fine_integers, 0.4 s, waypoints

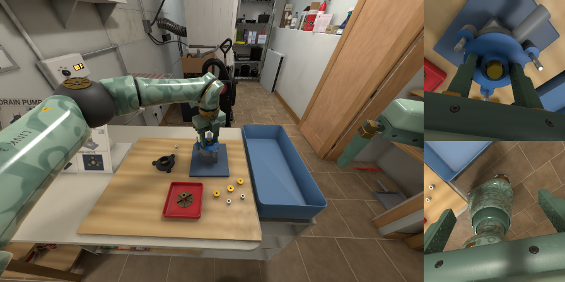R 382 -267 285, 0 0 -100, -32 -95 0, 110. L 596 93 125, 1 1 -100, 65 -76 0, 45. Camera 178 14 493, 75 12 -65, 16 -99 0
38177,-26694,28455,-30965,5107,78,11000,59567,9266,12459,-29447,-10828,-144,4501

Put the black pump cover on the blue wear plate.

38184,-26681,28454,-30966,5105,79,11000,59460,9661,16734,-29491,-10698,-136,4501
